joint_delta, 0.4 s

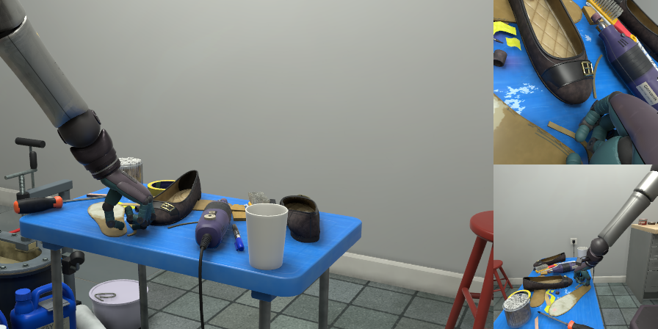R joints -69 53 -17 92 -29 24 86, 409 419 -1, -14 0 -99, 99 -1 -14, 5, tips 17 32 106, 18 61 107, 6 43 74, -10 41 66, -21 39 60. Torso joints 489. Camera 286 -804 424, 28 93 -23, 96 -29 1

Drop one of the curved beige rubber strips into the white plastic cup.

R522504506491501498482502t500499500i499503502m500500500r500500500l500500500
